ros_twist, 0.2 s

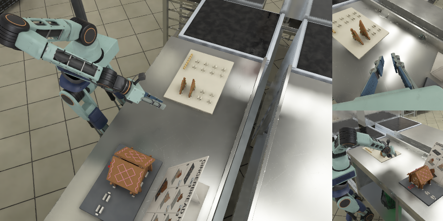R 479 -110 133, 63 36 -69, 71 -63 32, 28. Base. Camera 804 -742 1092, -24 52 -82, 91 42 0

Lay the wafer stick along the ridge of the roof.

twist: {linear: {x: 0.011, y: 0.229, z: -0.028}, angular: {x: 0.07, y: 0.17, z: 0.41}}
gripper: {position: 0.028}
cmd_vel: {linear: {x: 0.000, y: 0.000}, angular: {z: 0.00}}
